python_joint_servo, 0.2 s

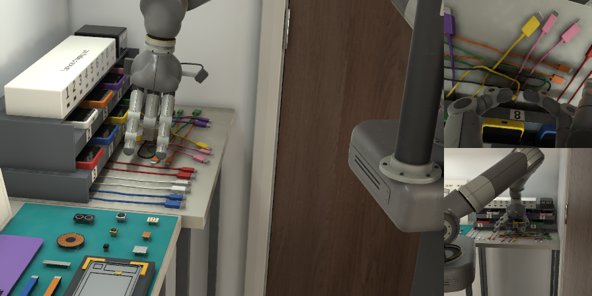R joints -14 56 63 95 -74 68 -99, 392 513 875, 0 12 -99, -99 13 1, 18, tips 0 -22 158, 30 125 157, 0 19 160, -30 125 156. Torso joints 708. Base. Camera -944 607 1415, 90 -17 -39, -17 -99 4
arm.servo_j([-0.242, 0.979, 1.099, 1.653, -1.290, 1.195, -1.722])
arm.gripper.move(0.018)
arm.move_thumb(0.000, -0.022, 0.158)
arm.move_index(0.030, 0.125, 0.157)
arm.move_middle(0.000, 0.019, 0.160)
arm.move_ring(-0.030, 0.125, 0.156)
torso.move(0.708)
base.move(0.000, 0.000, 0.000)

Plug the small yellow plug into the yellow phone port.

arm.servo_j([-0.250, 0.991, 1.088, 1.656, -1.298, 1.175, -1.708])
arm.move_thumb(0.000, -0.021, 0.158)
arm.move_middle(0.000, 0.020, 0.160)
arm.move_ring(-0.030, 0.125, 0.157)
